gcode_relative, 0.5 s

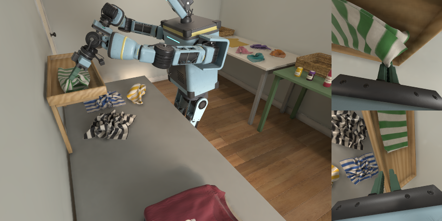R 559 -169 1275, 57 0 -82, 82 1 57, 16. L 736 176 1221, 66 -5 -75, 3 100 -4, 3. Base. Camera 715 1145 1611, -36 -75 -56, -90 44 0

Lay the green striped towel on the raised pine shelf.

T2 G91 G1 X1.7 Y2.4 Z-7.6 A0.0 B0.0 C0.0 S0.0
